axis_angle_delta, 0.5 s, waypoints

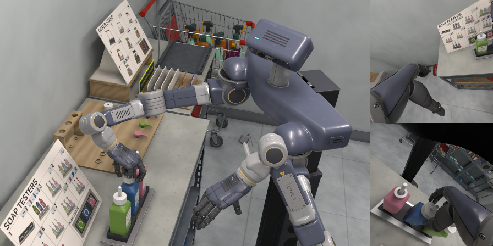R 499 -59 192, 0 -1 -100, -88 47 0, 50, tips 15 15 124, 23 79 125, 6 79 125, -10 40 66, -21 39 60. L 349 351 381, 0 0 -100, -100 0 0, 96, tips 15 12 123, 21 -106 124, 4 -106 125, -13 -107 122, -28 -104 102. Base. Camera 745 1159 1286, -27 -77 -57, -95 29 6

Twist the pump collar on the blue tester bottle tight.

right position: -0.1 0.1 0.0; rotation: 0.09 -0.05 -0.99 2.8; gripper: 3.3; thumb: 0.0 0.7 0.0; index: 0.0 -0.9 0.0; middle: 0.0 -1.0 0.0; ring: 0.0 0.0 0.0; little: 0.0 0.0 0.0
left position: 0.0 0.0 0.0; rotation: 0.62 -0.78 0.08 0.1
base: 0.0 0.0 0.0
